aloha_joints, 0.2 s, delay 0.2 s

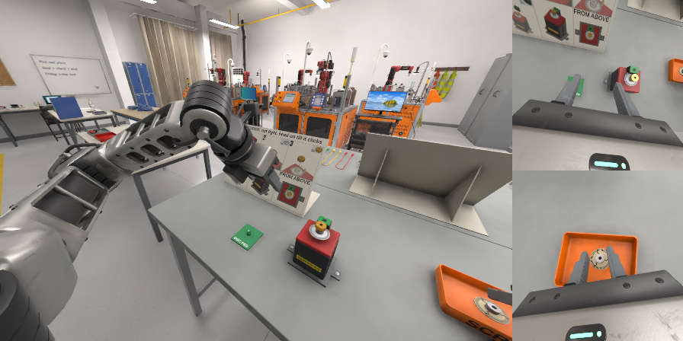R joints 33 62 -36 109 -131 60 28, 532 -315 909, 65 10 -75, 15 -99 0, 32. L joints 82 58 -54 133 -107 95 57, 424 194 1100, 61 -12 -79, -19 -98 0, 60. Torso joints 399. Base. Camera 120 44 1301, 77 43 -47, 49 -87 0
[1.433, 1.020, -0.943, 2.316, -1.863, 1.660, 0.994, 0.55, 0.577, 1.074, -0.628, 1.894, -2.283, 1.053, 0.493, 0.29, 0.399, 0.000, 0.000, 0.000]

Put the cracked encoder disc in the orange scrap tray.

[1.433, 1.020, -0.943, 2.316, -1.863, 1.660, 0.994, 0.55, 0.548, 1.300, -0.512, 2.121, -2.118, 1.111, 0.578, 0.46, 0.399, 0.000, 0.000, 0.000]
